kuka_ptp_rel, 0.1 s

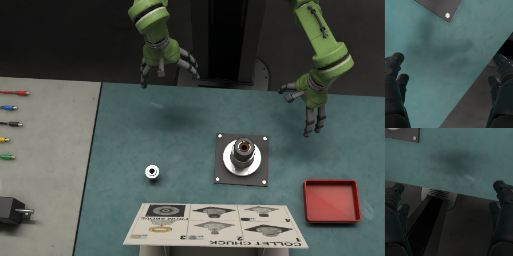R joints -9 -56 89 86 125 150 -154, 365 -125 1068, 7 12 -99, 24 -96 -10, 126, tips 18 -74 147, 18 74 147, -18 74 147, -18 -74 147. L joints 16 -41 68 84 63 -140 74, 388 249 986, 8 -13 -99, -84 -54 0, 126, tips 18 74 147, 18 -74 147, -18 -74 147, -18 74 147. Torso joints 830. Base. Camera 948 56 2175, -36 -8 -93, -14 99 -3

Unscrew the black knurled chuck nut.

R: PTP_REL {A1 -0.03, A2 -0.32, A3 -0.02, A4 0.40, A5 -0.01, A6 -0.01, A7 0.03}
L: PTP_REL {A1 0.06, A2 -0.28, A3 0.04, A4 0.30, A5 0.03, A6 -0.02, A7 -0.04}
SET_base({forward 19.1, left 5.5, turn_left -0.76})
